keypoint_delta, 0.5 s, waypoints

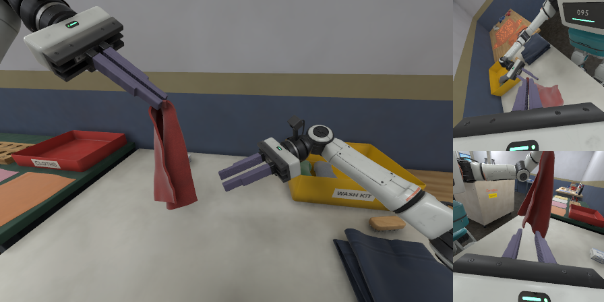R -1 266 338, -92 31 -24, -25 0 97, 35. L -128 65 321, 77 63 -7, -43 43 -79, 4. Base. Head 0 29. Camera 462, 0 48 88, 100 0 0

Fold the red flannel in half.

R470505487501500495499500504 L500499501499503495503499502 B500500500 E501500
